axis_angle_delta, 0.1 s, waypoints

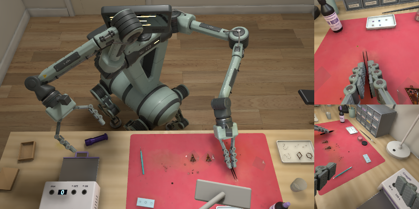R 353 -497 255, 80 10 -59, 8 -100 -6, 116. L 726 -135 35, 67 -42 -62, -53 -85 0, 8. Camera 794 -603 1025, -40 39 -83, 71 71 -2

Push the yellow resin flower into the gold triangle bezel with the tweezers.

right position: 0.0 0.0 0.0
left position: 2.0 0.6 0.4; rotation: 0.55 0.83 -0.01 5.0; gripper: 0.9
